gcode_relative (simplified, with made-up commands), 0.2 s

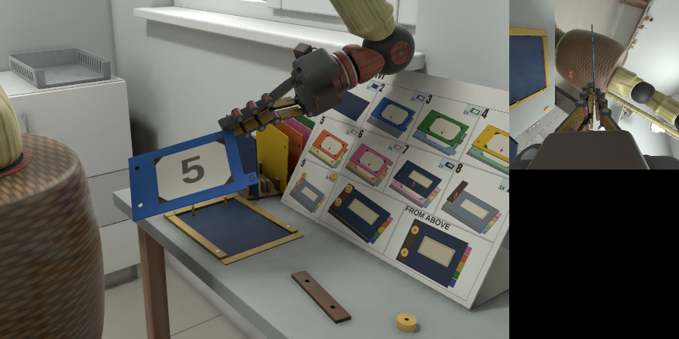R 390 -152 203, -85 38 -38, -49 -28 83, 1. Base. Camera -108 -814 452, 59 72 -37, 77 -63 0

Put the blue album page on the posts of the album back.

G91 G1 X-5.7 Y-6.1 Z-12.6 A-2.1 B2.9 C-7.8 S0.0
